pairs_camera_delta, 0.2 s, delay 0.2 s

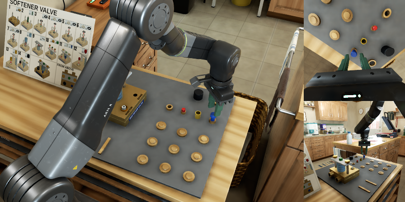R 215 27 1061, 0 71 71, -35 -66 66, 33. Base. Camera 1677, -1 -71 -71

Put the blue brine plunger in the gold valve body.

position x=+0 y=+14 z=+14 rotation rx=+0.0 ry=+0.1 rz=-0.1
